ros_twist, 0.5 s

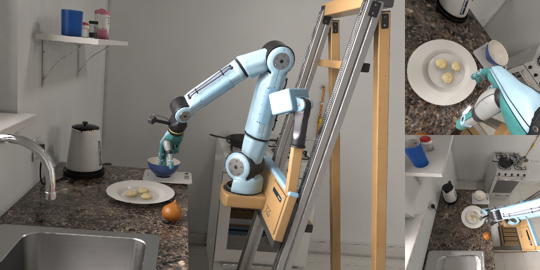R 522 -44 160, -6 17 -98, 33 -93 -18, 93, tips 15 -7 124, 24 101 125, 6 101 125, -10 40 66, -22 39 59. Camera 487 1487 600, -6 -98 -20, -99 4 9

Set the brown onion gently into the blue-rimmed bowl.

twist: {linear: {x: -0.046, y: 0.202, z: -0.042}, angular: {x: -0.20, y: -0.07, z: 0.01}}
gripper: {position: 0.093}
thumb: {thumb_x: 0.000, thumb_y: 0.000, thumb_z: 0.000}
index: {index_x: 0.000, index_y: 0.000, index_z: 0.000}
middle: {middle_x: 0.000, middle_y: 0.000, middle_z: 0.000}
ring: {ring_x: 0.000, ring_y: 0.000, ring_z: 0.000}
little: {little_x: 0.000, little_y: 0.000, little_z: 0.000}
